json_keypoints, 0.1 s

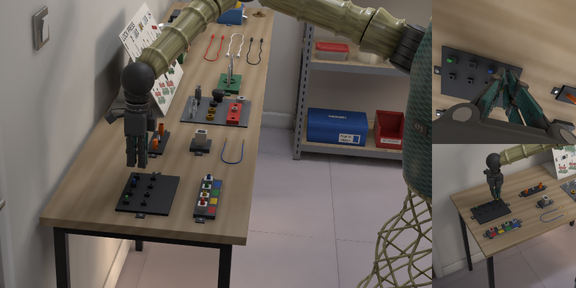R 831 -340 71, 0 -1 -100, -47 -88 0, 8. Base. Camera 1312 1313 962, -35 -83 -44, -93 37 5
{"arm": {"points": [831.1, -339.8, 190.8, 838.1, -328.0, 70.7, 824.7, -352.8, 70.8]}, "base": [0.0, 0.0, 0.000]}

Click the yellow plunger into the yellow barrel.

{"arm": {"points": [807.2, -307.1, 193.3, 813.4, -296.6, 73.2, 801.3, -319.0, 73.4]}, "base": [0.3, 0.0, 0.000]}
